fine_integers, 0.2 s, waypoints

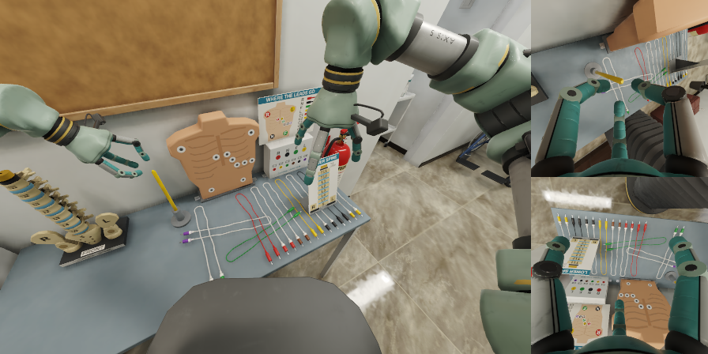R 433 -134 1179, 0 0 -100, 0 100 0, 142, tips 0 -82 147, 71 41 147, -71 41 147. L 518 369 1092, 33 -40 -85, 54 -66 52, 35, tips 0 28 147, 21 -12 147, -21 -12 147. Base. Camera 110 -1 1428, 72 -1 -69, -2 -100 0
43344,-13371,117935,-4,-31384,15,14210,0,-8187,14666,7077,4085,14671,-7072,4081,14673,51818,36895,109227,24617,8801,2446,3507,0,2806,14692,2099,-1188,14681,-2107,-1238,14700,0,0,0

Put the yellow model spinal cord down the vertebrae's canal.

43253,-13278,117974,5,-31402,6,14210,0,-8180,14669,7068,4080,14675,-7068,4079,14675,52160,36491,109060,24555,8774,2502,1616,0,1661,14317,947,-570,14145,-918,-533,14164,9,-19,-6
